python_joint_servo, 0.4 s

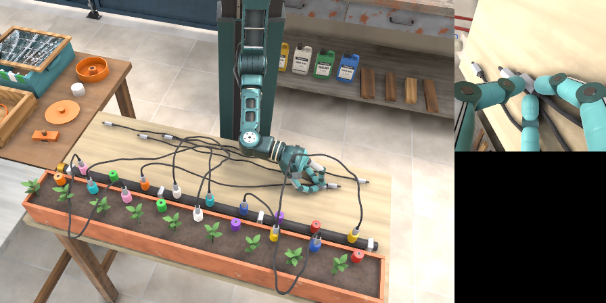R joints 3 2 75 93 -72 76, 450 193 19, 26 71 -66, -23 -61 -76, 11, tips 0 -15 151, 12 7 150, -11 6 149. Torso joints 715. Base. Camera 1106 -78 982, -63 0 -78, 0 100 0
arm.servo_j([0.046, 0.034, 1.307, 1.627, -1.265, 1.334])
arm.gripper.move(0.011)
arm.move_thumb(0.000, -0.015, 0.151)
arm.move_index(0.012, 0.007, 0.150)
arm.move_middle(-0.011, 0.006, 0.149)
torso.move(0.715)
base.move(0.000, 0.000, 0.000)

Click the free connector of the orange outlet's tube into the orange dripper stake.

arm.servo_j([0.044, 0.044, 1.273, 1.637, -1.265, 1.308])
arm.gripper.move(0.000)
arm.move_thumb(0.000, -0.011, 0.149)
arm.move_index(0.006, 0.003, 0.148)
arm.move_middle(-0.007, 0.004, 0.148)
